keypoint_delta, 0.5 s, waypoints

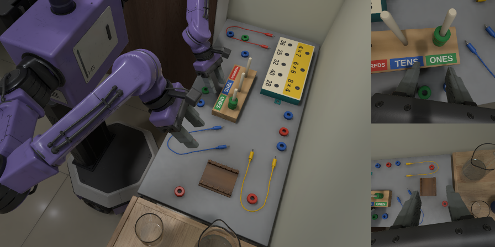R 27 619 362, 54 83 -15, -27 0 -96, 48. L 125 889 722, 38 87 -32, -64 0 -77, 48. Camera 974, 1 85 53, 100 -1 0

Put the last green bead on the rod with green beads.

R500500500 L464524536498505506495504508
